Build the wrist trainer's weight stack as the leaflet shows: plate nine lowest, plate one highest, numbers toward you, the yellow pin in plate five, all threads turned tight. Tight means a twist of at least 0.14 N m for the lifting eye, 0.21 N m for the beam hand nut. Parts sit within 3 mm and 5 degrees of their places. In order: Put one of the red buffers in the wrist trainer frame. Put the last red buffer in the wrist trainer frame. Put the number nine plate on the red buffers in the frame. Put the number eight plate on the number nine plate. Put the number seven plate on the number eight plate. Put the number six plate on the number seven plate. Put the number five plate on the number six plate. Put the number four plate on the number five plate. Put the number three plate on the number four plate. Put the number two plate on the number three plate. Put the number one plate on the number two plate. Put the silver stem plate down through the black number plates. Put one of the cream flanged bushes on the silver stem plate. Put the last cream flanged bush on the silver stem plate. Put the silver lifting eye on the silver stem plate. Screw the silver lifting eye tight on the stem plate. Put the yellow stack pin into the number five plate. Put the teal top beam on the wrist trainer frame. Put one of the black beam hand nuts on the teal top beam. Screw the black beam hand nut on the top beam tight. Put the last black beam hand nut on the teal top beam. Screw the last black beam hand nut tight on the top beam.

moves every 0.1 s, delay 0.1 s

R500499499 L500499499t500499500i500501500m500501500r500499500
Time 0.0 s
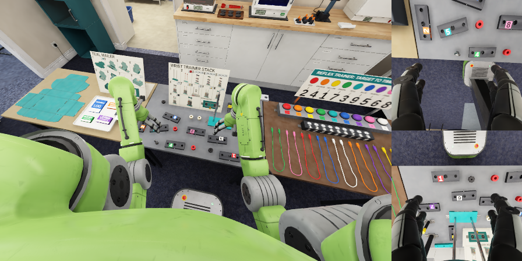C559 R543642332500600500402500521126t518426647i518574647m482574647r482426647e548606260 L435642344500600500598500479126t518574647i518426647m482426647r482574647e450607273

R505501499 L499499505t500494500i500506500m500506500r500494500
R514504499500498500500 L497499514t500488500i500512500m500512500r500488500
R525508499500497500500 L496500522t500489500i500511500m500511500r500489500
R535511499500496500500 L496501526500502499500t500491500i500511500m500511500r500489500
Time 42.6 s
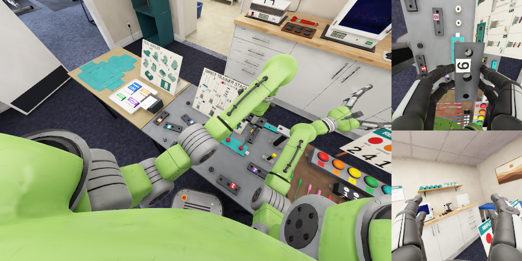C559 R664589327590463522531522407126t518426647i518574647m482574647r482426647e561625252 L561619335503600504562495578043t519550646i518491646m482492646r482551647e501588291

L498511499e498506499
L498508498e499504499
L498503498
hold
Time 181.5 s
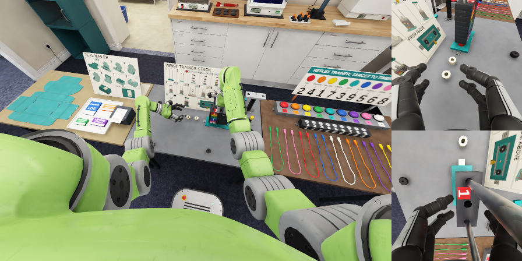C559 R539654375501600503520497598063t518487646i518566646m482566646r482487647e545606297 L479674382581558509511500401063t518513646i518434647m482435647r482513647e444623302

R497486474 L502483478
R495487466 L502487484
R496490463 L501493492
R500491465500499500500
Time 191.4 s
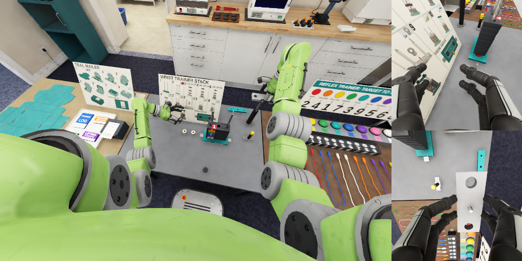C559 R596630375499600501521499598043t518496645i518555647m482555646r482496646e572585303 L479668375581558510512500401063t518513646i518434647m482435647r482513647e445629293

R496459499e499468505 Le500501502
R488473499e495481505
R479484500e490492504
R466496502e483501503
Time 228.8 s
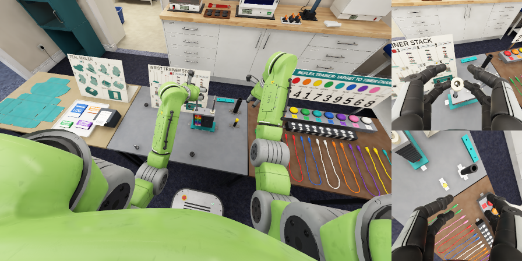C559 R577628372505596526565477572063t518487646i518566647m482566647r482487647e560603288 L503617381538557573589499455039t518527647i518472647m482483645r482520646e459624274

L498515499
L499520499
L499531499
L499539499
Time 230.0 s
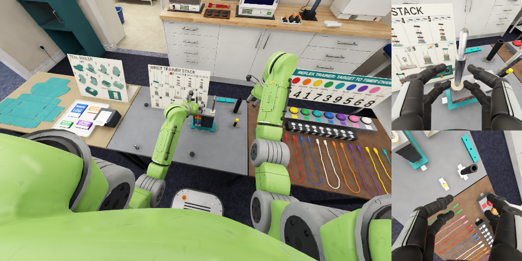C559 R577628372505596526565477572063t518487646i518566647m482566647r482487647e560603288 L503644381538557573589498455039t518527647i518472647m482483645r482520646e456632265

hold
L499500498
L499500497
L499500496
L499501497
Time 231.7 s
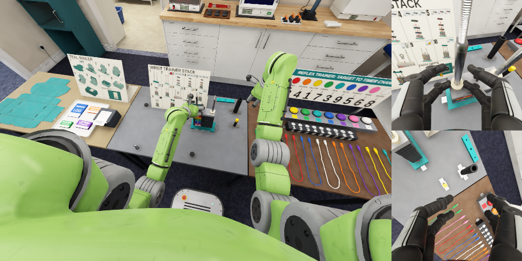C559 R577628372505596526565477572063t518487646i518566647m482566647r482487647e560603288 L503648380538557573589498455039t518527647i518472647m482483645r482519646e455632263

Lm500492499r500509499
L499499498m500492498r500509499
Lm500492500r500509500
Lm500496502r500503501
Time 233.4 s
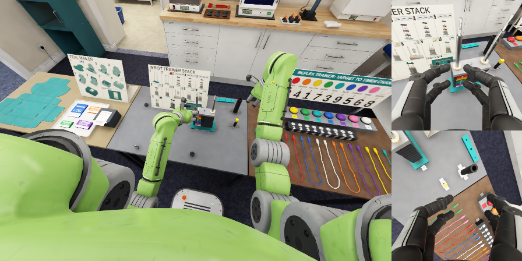C559 R578628372505596526565477572063t518487646i518566647m482566647r482487647e560603288 L494639365538558572589499454023t518519646i518480646m482481646r482521646e451630250

L480502502490507508500
L475506508487511511500
L467510508485515515500e504492544
L459513505485518517500
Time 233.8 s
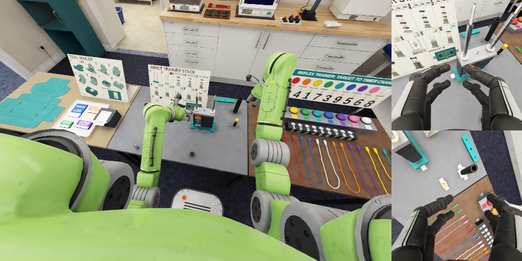C559 R577628372505596526565477572063t518487646i518566647m482566647r482487647e560603288 L485641365538572558583502444024t518520646i518480647m482480647r482520646e453628257

L451517498487521518500
L445519490489524519500
L443521483491525519500
L443522479493526518500
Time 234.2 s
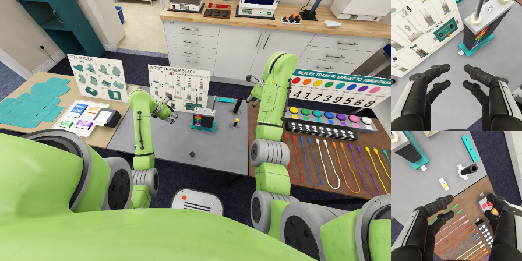C559 R577628372505596526565477572063t518487646i518566647m482566647r482487647e560603288 L464648363531589534559510420024t518520646i518480647m482480647r482520646e452624270

L445523476495526516500
L446523474496526516500
L446523472496526515500
L446524472496526514500
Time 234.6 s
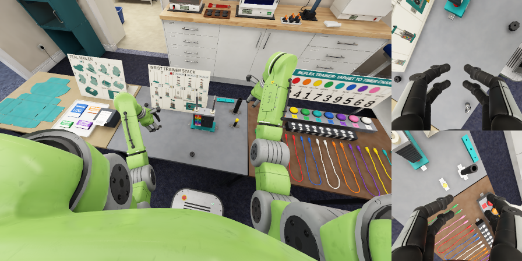C559 R578628372505596526565477572063t518487646i518566647m482566647r482487647e561603288 L441658354520596519523514404024t518520646i518480647m482480647r482520646e449624272

L447525472495526513500
L449525472495526512500
L453525474494524511500
L458524477495521509500
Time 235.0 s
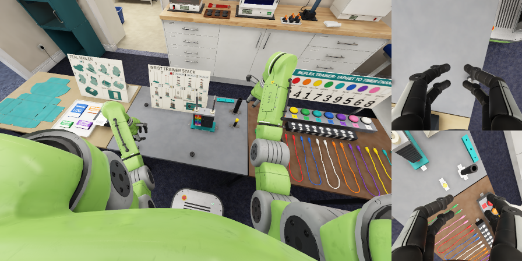C559 R578628372505596526565477572063t518487646i518566647m482566647r482487647e561603288 L419668343509599508484509402024t518520646i518480647m482480647r482520646e446627271

L466524482496517507500
L475523486497513506500
L485522491497508504500
L494518495
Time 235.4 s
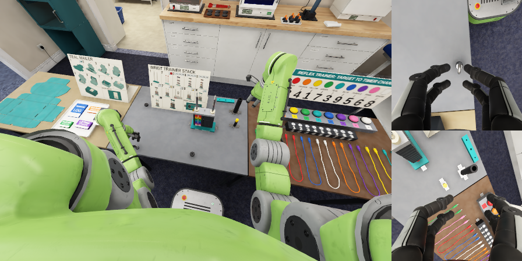C559 R578628372505596526565477572063t518487646i518566647m482566647r482487647e561603288 L406678336502600501462501408024t518520646i518480647m482480647r482520646e444632271

L499511497500501502500
Le500508500
hold
L500499500
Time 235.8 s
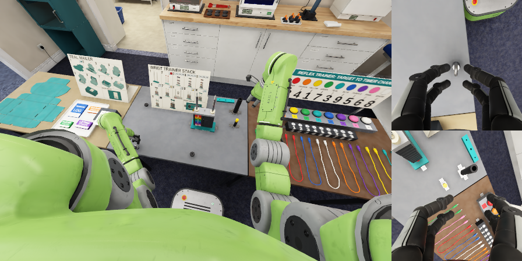C559 R578628372505596526565477572063t518487646i518566647m482566647r482487647e561603288 L405682335500600500460500408024t518520646i518480647m482480647r482520646e445634271

hold
L500501499
L501508499
L502516499
L502518500
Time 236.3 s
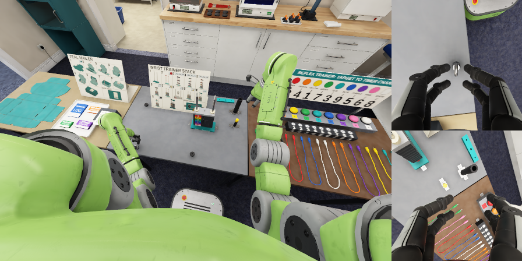C559 R578628372505596526565477572063t518487646i518566647m482566647r482487647e561603288 L405683335500600500460500408024t518520646i518480647m482480647r482520646e445635271

L502516500
L501512500
L501509499
L501505499
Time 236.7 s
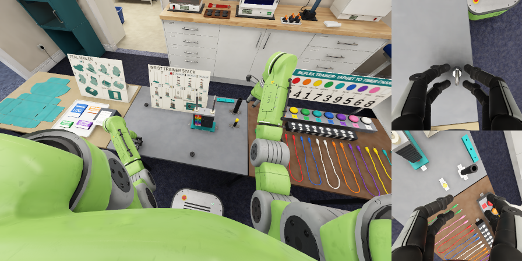C559 R578628372505596526565477572063t518487646i518566647m482566647r482487647e561603288 L405690336500600500460500408024t518520646i518480647m482480647r482520646e445636270

hold
hold
hold
Lt500495500i500505500m500505500r500496500
L500499499
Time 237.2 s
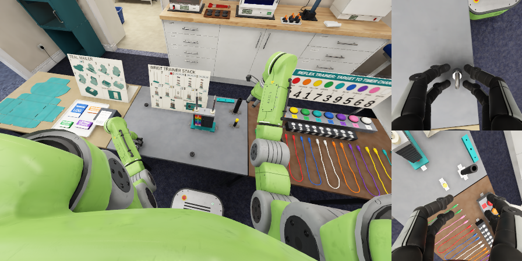C559 R578628372505596526565477572063t518487646i518566647m482566647r482487647e561603288 L405692336500600500460500408024t518520646i518480647m482480647r482520646e445637270

Lt500495500i500505500m500505500r500496500
Lt500495500i500505500m500505500r500496500
Lt500495500i500505500m500505500r500496500
Lt500495500i500505500m500505500r500496500
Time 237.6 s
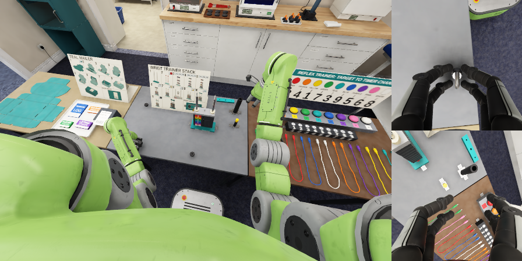C559 R578628372505596526565477572063t518487646i518566647m482566647r482487647e561603288 L405692336500600500460500408011t518513646i518486647m482487647r482515646e445637270

Lt500495500i500505500m500505500r500496500
Lt500495500i500505500m500505500r500496500
Lt500495500i500505500m500505500r500496500
Li500505500m500504500r500496500
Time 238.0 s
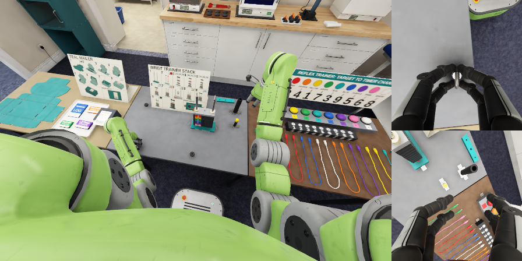C559 R578628372505596526565477572063t518487646i518566647m482566647r482487647e561603288 L405692336500600500460500408000t518508647i518491647m482492647r482511646e445637270

Lr500496501
Lr500495500
Lt500493497i500511495m500509496r500492496
Lt500487494i500519490m500518491r500484491
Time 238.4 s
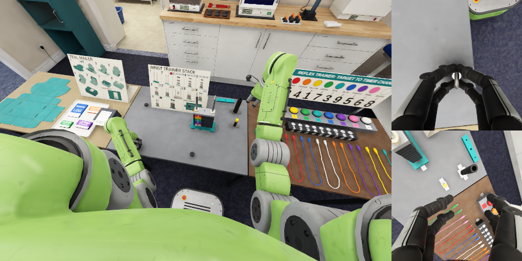C559 R578628372505596526565477572063t518487646i518566647m482566647r482487647e561603288 L405692336500600500460500408000t518506647i518493648m482494647r482508648e445637270

Lt500486493i500520489m500519490r500483491
Lt500485492i500522488m500521489r500482490
Lm500520489
Lm500520489r500481490
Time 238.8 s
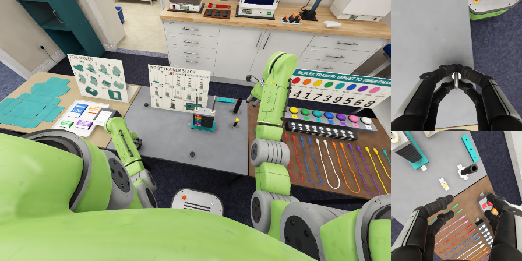C559 R578628372505596526565477572063t518487646i518566647m482566647r482487647e561603288 L405692336500600500460500408000t518505647i518494647m482496647r482506646e445637270

hold
hold
L500491499
L501483499
L501476499e498497504
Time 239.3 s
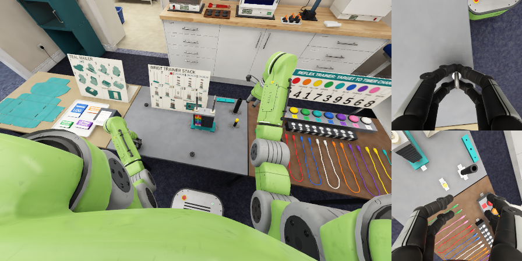C559 R578628372505596526565477572063t518487646i518566647m482566647r482487647e561603288 L405690335500600500460500408000t518505647i518494647m482496647r482506646e445636270

L503474499500501500500e497497505
L507473501500505500500t500482491i500526485m500524486r500477487
L514476503499510499500t500480488i500530481m500528482r500474484
L524480505499517499500t500477486i500533478m500531479r500470481
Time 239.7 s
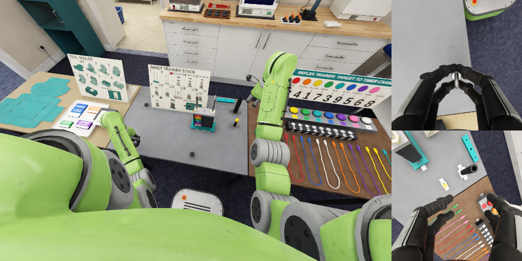C559 R578628372505596526565477572063t518487646i518566647m482566647r482487647e561603288 L407680336500600500456500410000t518504647i518494647m482496646r482506646e445635270

L533483507499523500500t500475484i500536474m500534475r500467477
L541484508499528500500t500473482i500540471m500537472r500464474
L546483509499532499500t500472481i500541469m500539470r500462472
L548484509499534499500
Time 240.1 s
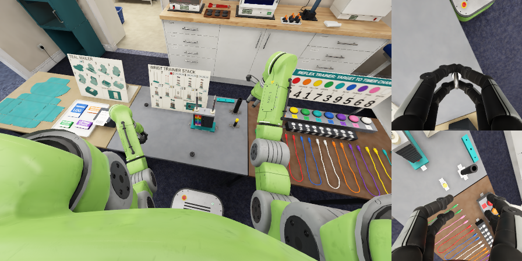C559 R578628372505596526565477572063t518487646i518566647m482566647r482487647e561603288 L424672339499600499425499434000t518504646i518495647m482497646r482506646e449632270

L548484510499534499500
L548485510499534499500t500472481
L548485509499534498500
L548485509499534498500
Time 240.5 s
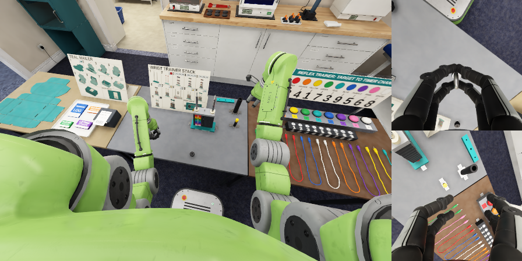C559 R578628372505596526565477572063t518487646i518566647m482566647r482487647e560603288 L441666343499600498404498472000t518504646i518495647m482497646r482506646e451630271

L548484509500534498500
L548484508500534499500
L548483507500534499500
L547481506500534498500
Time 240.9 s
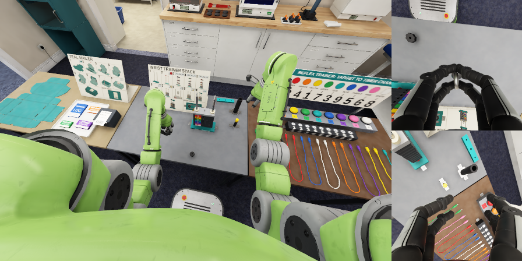C559 R578628372505596526565477572063t518487646i518566647m482566647r482487647e560603288 L461660346499600498402499520000t518504646i518495647m482497646r482506646e454625275

L547480506501533498500
L547480507501533498500
L547481508501534499500
L547480508501534499500
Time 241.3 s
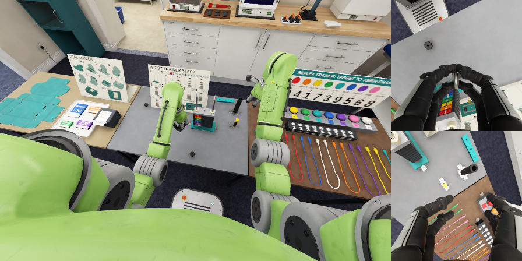C559 R577628372505596526565477572063t518487646i518566647m482566647r482487647e560603288 L480652349499600498422500563000t518504646i518495647m482497646r482506646e460618280

L547480508501533499500
L544481508500531499500
L540482508500529499500
L533485509501524499500
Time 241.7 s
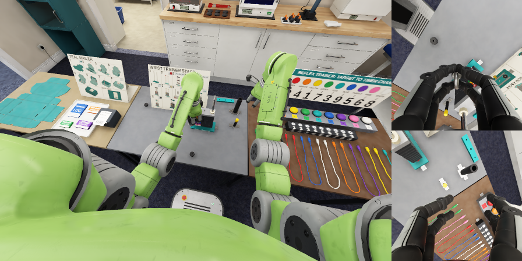C559 R577628372505596526565477572063t518487646i518566647m482566647r482487647e560603288 L499645353499600499459501591000t518504646i518495647m482497646r482506646e467610287

L526489510501518499500
L518492515501511499500
L511495520501506499500
L507498526
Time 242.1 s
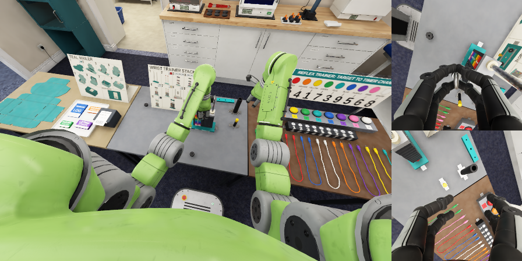C559 R577628372505596526565477572063t518487646i518566647m482566647r482487647e560603288 L510641358499600499482500598000t518504646i518495647m482497646r482506646e474606294

L505499529
L504500530
L504501528
L503505523
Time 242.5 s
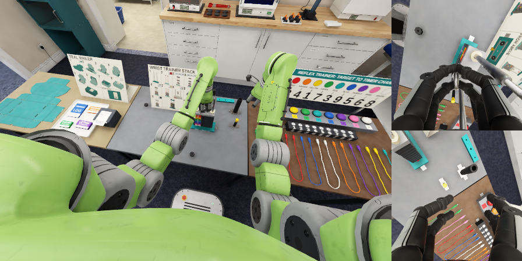C559 R577628371505596526565477572063t518487646i518566647m482566647r482487647e560603287 L512641370499600499483501599000t518504646i518495647m482497646r482506646e479604304

L501508516
L500506508
hold
hold
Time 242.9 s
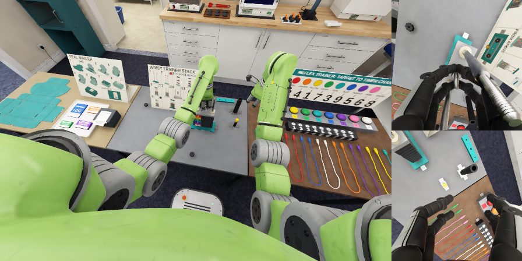C559 R577628371505596526565477572063t518487646i518566647m482566647r482487647e560603287 L514644376499600499483500598000t518504646i518495647m482497646r482506646e481604310

hold
hold
Le498475497
L498500499
hold
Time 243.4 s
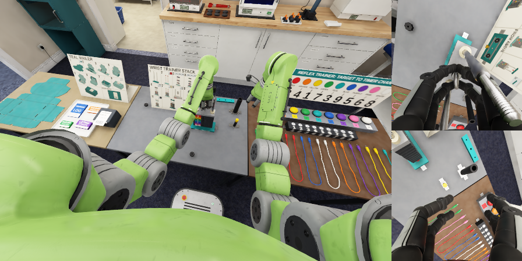C559 R577628371505596526565477572063t518487646i518566647m482566647r482487647e560603287 L514644376500600500482500598000t518504646i518495647m482497646r482506646e480605310

hold
hold
L500502498
L501504497
L501505497500499499500
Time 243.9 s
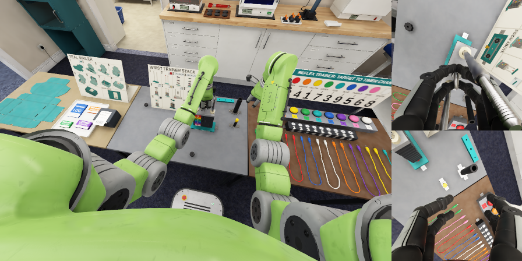C559 R577628371505596526565477572063t518487646i518566647m482566647r482487647e560603287 L513644376500600500482500598000t518504646i518495647m482497646r482506646e480605310

Re500501502 L501504498e500498500
L500504499500500500500
L499504499
L499505499
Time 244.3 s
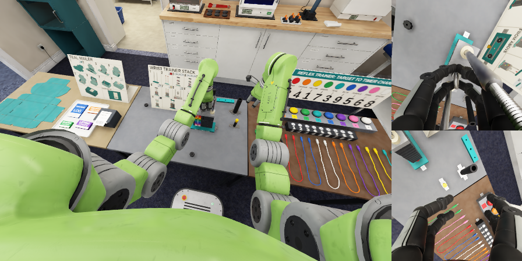C559 R577629371505596526565477572063t518487646i518566647m482566647r482487647e560604288 L514647376500600500482500598000t518504646i518495647m482497646r482506646e480606309

L499504499
hold
Lm500538470
hold
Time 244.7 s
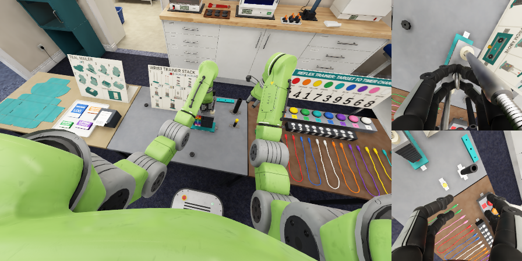C559 R577629371505596526565477572063t518487646i518566647m482566647r482487647e560604288 L514649376500600500482500598000t518504646i518495647m482497646r482506646e480607309

hold
Lt500504498i500504496m500502497r500501499
Lt500517502i500493499m500493499r500509500
Lt500527506m500493499r500509500
Lt500527505i500490501m500490501r500509501
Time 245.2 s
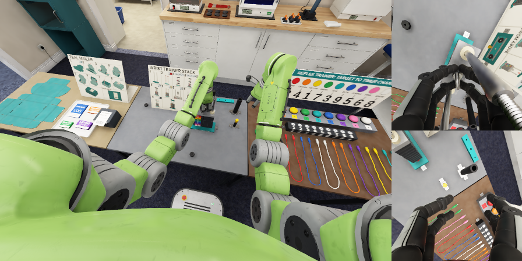C559 R577629371505596526565477572063t518487646i518566647m482566647r482487647e560604288 L514649376500600500482500598005t518515647i518493645m482494645r482511645e480607309

Lt500528502i500491501m500490502
Lt500528499
Lt500528497
Lt500522495
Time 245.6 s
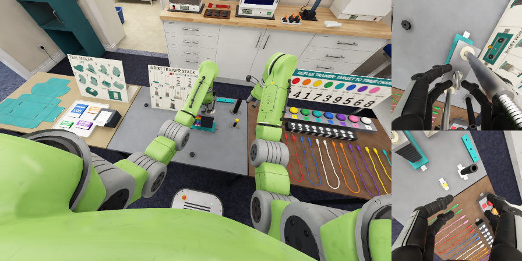C559 R577629371505596526565477572063t518487646i518566647m482566647r482487647e560604288 L514649376500600500482500598058t518557650i518483646m482483647r482518646e480607309

Lt500514496m500499500
hold
hold
L499490499
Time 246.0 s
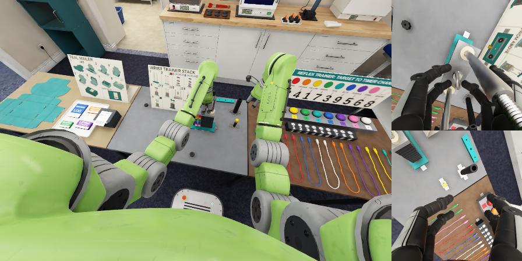C559 R577629371505596526565477572063t518487646i518566647m482566647r482487647e560604288 L514649376500600500482500598072t518570646i518482646m482482647r482518646e480607309

L499480499
L499473499
L499475498500501500500
L498483497501506500500
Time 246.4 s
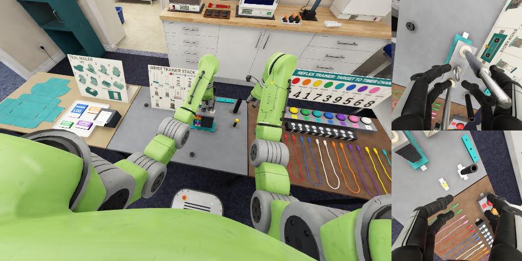C559 R577629371505596526565477572063t518487646i518566647m482566647r482487647e560604288 L514642376500600500482500598072t518571646i518482646m482482647r482518646e480603310

L496492496502512501500
L493499495503519501500
L491501494504526501500
L489502493505531502500
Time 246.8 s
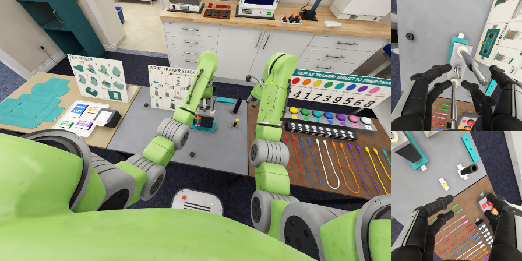C559 R577629371505596526565477572063t518487646i518566647m482566647r482487647e560604288 L512639375500600504502496600072t518571646i518482646m482482647r482518646e480603308

L488503492506534502500
L488503491506535502500
L487503492506535502500
L487503492506534502500
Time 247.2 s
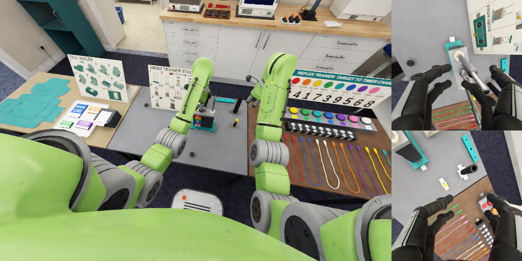C559 R577629371505596526565477572063t518487646i518566647m482566647r482487647e560604288 L508640372501599512549489587072t518571646i518482646m482482647r482518646e477611303

L488503493506533502500
L490502493505529502500
L492502494504523502500
L494507496502515501500
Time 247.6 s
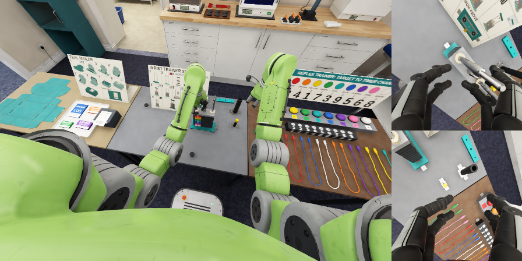C559 R577629372505596526565477572063t518487646i518566647m482566647r482487647e560604288 L503641370506598519581484556072t518571646i518482646m482482647r482518646e473619299

L497513498501508501500
L499517499
L500518499500501500500
L500512499
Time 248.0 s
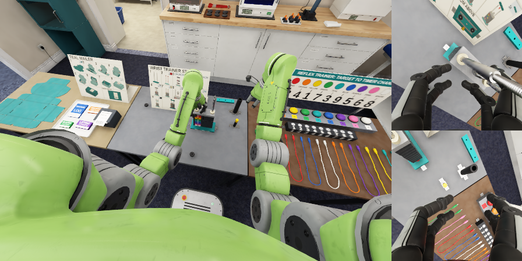C559 R577629372505596526565477572063t518487646i518566647m482566647r482487647e560604288 L502647370507598520587485547072t518571646i518482646m482482647r482518646e471624297

hold
hold
hold
hold
L504499497
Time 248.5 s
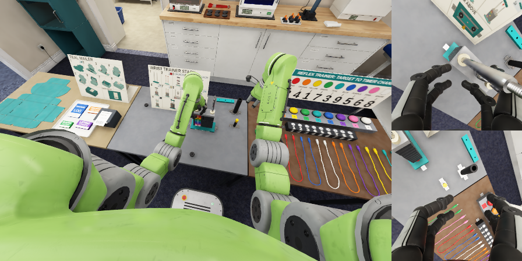C559 R577629372505596526565477572063t518487646i518566647m482566647r482487647e560604288 L502649370507598520587485547072t518571646i518482646m482482647r482518646e471626296

L507499496
L507499495
L505499494
L504499493
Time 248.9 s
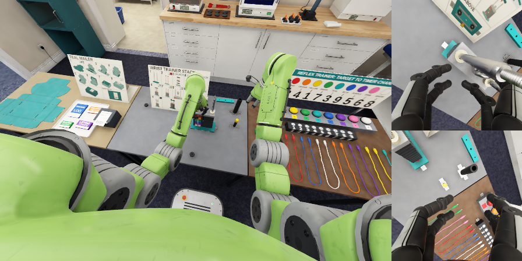C559 R577629372505596526565477572063t518487646i518566647m482566647r482487647e560604288 L505649368507598520587485547072t518571646i518482646m482482647r482518646e471626295

L503499492t500501500
L502499491t500504500
L500500490
L499500490t500504500
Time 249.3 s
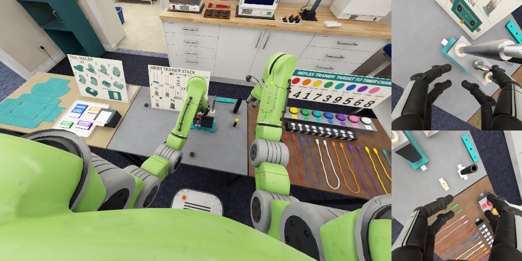C559 R577629372505596526565477572063t518487646i518566647m482566647r482487647e560604288 L506649365507598520587485547076t519575646i518482646m482482647r482518646e472626294

L498499491t500498500
L497499492t500495501
L496500493
L494500493
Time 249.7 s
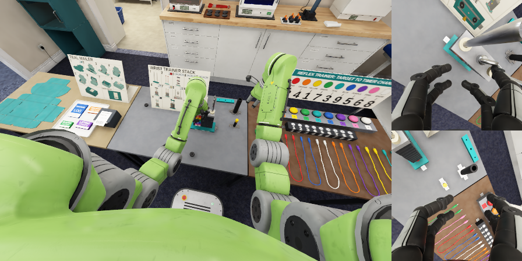C559 R577629372505596526565477572063t518487646i518566647m482566647r482487647e560604288 L505649362507598520587485547074t519572646i518482646m482482647r482518646e471627291

L493499494t500499500
L492499495
L492499497
L491500499
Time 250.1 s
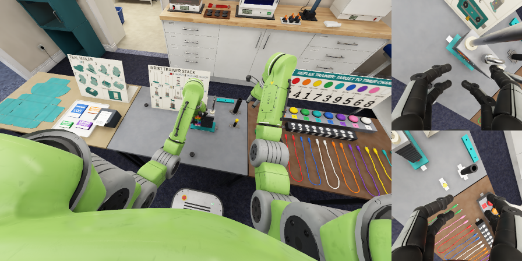C559 R577629372505596526565477572063t518487646i518566647m482566647r482487647e560604288 L502649360507598520587484547072t519571647i518482646m482482647r482518646e469628289

L491500500
L492499502
L494499503
L495499505t500501499
